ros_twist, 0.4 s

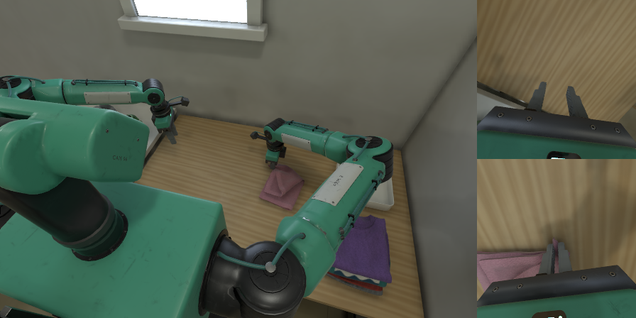R 641 -169 17, 0 0 -100, 100 -4 0, 8. L 564 224 174, -1 -10 -99, -94 -33 5, 38. Base. Camera -28 -255 871, 60 22 -77, 28 -96 -5

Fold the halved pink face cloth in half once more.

right_twist: {linear: {x: -0.002, y: 0.002, z: 0.012}, angular: {x: 0.00, y: 0.00, z: 0.00}}
right_gripper: {position: 0.008}
left_twist: {linear: {x: 0.000, y: 0.000, z: 0.000}, angular: {x: 0.00, y: 0.00, z: 0.00}}
left_gripper: {position: 0.038}
cmd_vel: {linear: {x: 0.000, y: 0.000}, angular: {z: 0.000}}
